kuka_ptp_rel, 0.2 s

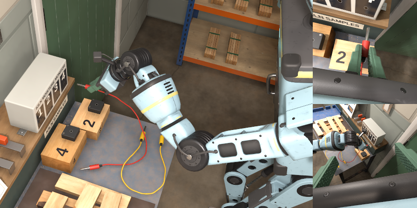R joints 106 48 -31 123 -86 87 8, 394 -160 565, 60 63 -50, 80 -49 34, 110. L joints 63 1 -35 81 7 -85 31, 649 54 162, 64 -6 -77, -8 -100 0, 13. Torso joints 484. Base. Camera 379 927 1132, 5 -66 -75, -98 -19 11

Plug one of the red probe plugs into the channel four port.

R: PTP_REL {A1 -0.11, A2 0.08, A3 0.05, A4 -0.04, A5 0.03, A6 -0.05, A7 -0.12}
L: PTP_REL {A1 0.16, A2 -0.16, A3 0.00, A4 -0.75, A5 -0.04, A6 0.50, A7 -0.08}
L: GRIP(0.0)
